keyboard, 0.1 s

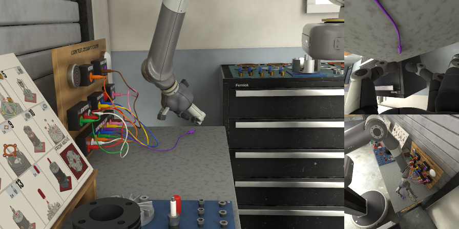R 57 360 1353, 39 75 54, -72 -12 68, 17, tips 0 -21 158, 30 125 157, 0 19 160, -30 118 163. Base. Camera 411, -1 24 97, 100 3 0

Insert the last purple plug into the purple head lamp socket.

> a2 f9 s2 x1 ring 0 2 -2
